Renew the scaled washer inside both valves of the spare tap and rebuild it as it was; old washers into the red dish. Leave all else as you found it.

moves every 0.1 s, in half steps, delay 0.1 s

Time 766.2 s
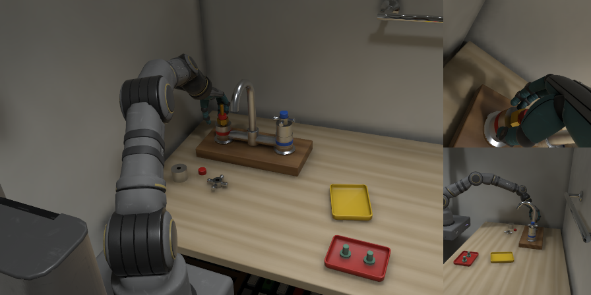C533 R483666545500600500569500573038t513516604i518563605m504569606e458601449

R571500466m499492499
R552500501
R527500537i499495500m500499500
R490500558i499499500
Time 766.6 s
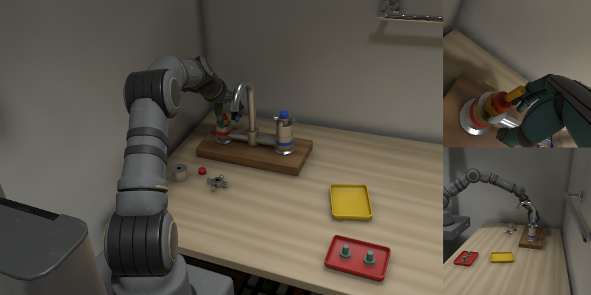C533 R492666541500600500569500573036t513515604i518564605m504563605e461596446

R458500564m500501500
R439500546i500501500
R431498529t506504500
R449500495t507508500
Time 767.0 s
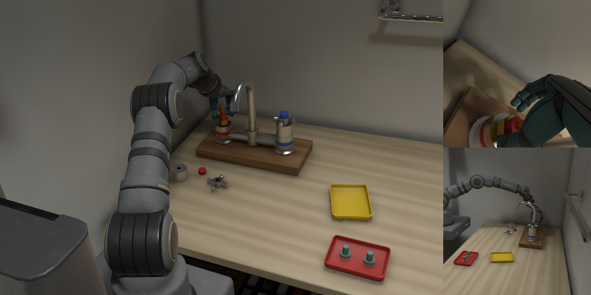C533 R487666549500600500569500573040t510510604i517563605m504564605e461605451

R477498462t503504500
R513498439t500501500
R543498432
R565500447
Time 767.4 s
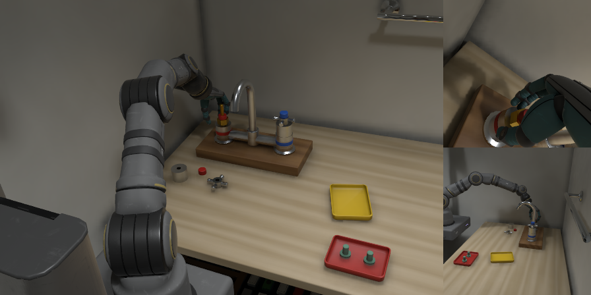C533 R483666545500600500569500573038t514516604i518564605m504569606e458601449

R571500461m499492499
R553500481i499493499
Ri499495499m500499500
Ri500499500
